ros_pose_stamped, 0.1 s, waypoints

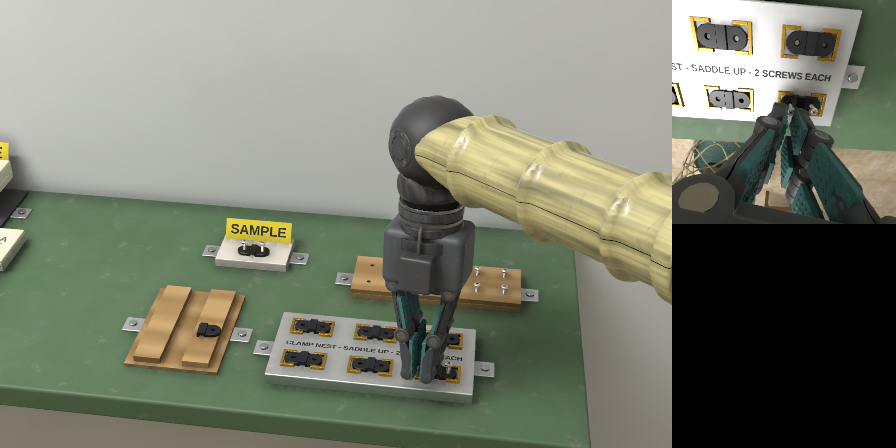R 777 -108 851, -16 -6 -99, 6 -100 5, 7. Camera -6 -358 1533, 77 34 -54, 41 -91 0
pose: {position: {x: 0.7773, y: -0.1085, z: 0.8514}, orientation: {x: 0.996, y: 0.029, z: -0.081, w: 0.026}}
gripper: {position: 0.0065}

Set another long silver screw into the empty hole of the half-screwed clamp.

pose: {position: {x: 0.7765, y: -0.1085, z: 0.8481}, orientation: {x: 0.996, y: 0.029, z: -0.081, w: 0.026}}
gripper: {position: 0.0040}
